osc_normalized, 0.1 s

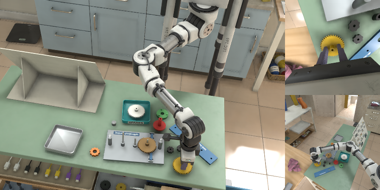R 819 40 892, 0 -1 -100, -99 -16 0, 30. Base. Camera 1568 -28 2008, -69 -11 -72, -21 98 6

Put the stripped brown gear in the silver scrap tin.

[-0.005, -0.013, 0.069, 0.000, 0.000, 0.000, 0.38, 0.000, 0.000, 0.000]
